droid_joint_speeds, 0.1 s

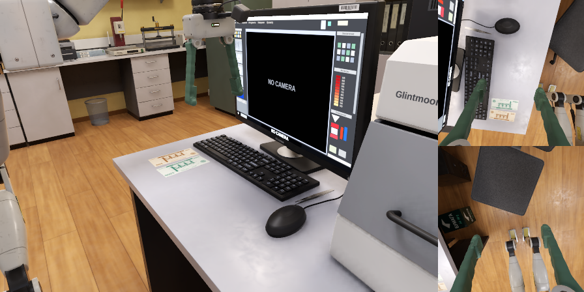R joints 164 -5 -105 91 -70 36 -172, 510 45 976, 0 0 -100, 0 -100 0, 124. L joints 44 130 -9 113 -69 35 114, 409 597 1004, 3 0 -100, -1 -100 0, 102. Torso joints 279. Camera 997 248 1164, -79 47 -38, 53 84 -6

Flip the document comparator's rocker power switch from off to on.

[0.00, 0.00, 0.00, 0.00, 0.00, 0.00, 0.00, 0.00, -0.28, -0.25, 0.07, -0.44, 0.31, -0.25, -0.28, 0.50, 0.000]
